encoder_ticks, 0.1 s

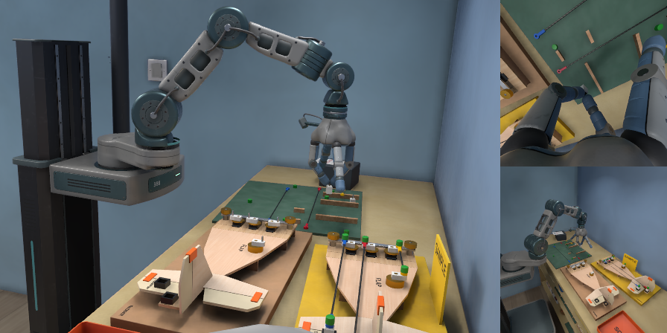R joints 25 -47 31 86 0 62 -1, 618 97 929, 1 0 -100, 92 39 1, 1, tips 0 -11 157, 120 0 142, 0 9 158, -119 0 143. Torso joints 576. Base. Camera 848 -1126 1254, -34 91 -24, 93 35 4
2328,1515,2406,3031,2050,2751,2039,1,0,-11,157,120,0,142,0,9,158,-119,0,143,576,0,0,2048

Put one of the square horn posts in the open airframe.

2410,1476,2366,3087,2049,2736,2105,0,0,-10,157,120,0,142,0,6,156,-120,0,143,577,0,0,2048
